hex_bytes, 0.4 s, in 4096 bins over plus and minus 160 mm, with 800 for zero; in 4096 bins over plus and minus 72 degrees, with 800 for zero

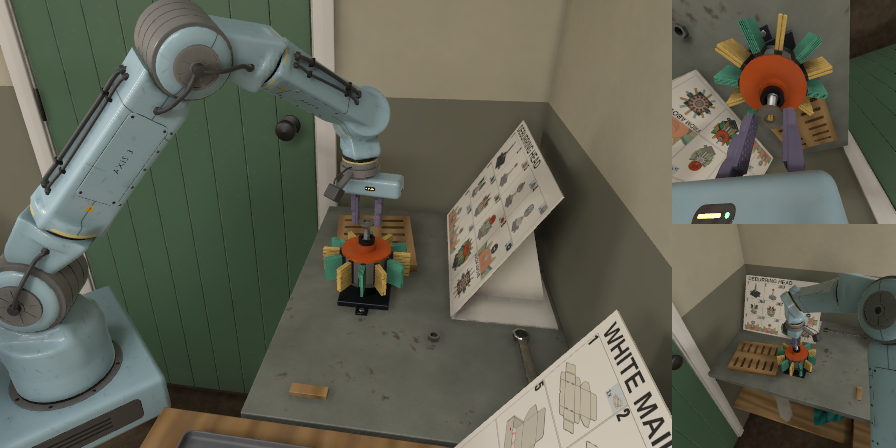R 37 432 831, -1 100 0, -95 -1 30, 30. Camera 606, -1 47 88, 100 1 0

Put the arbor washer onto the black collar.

7FD804830800800800FFB
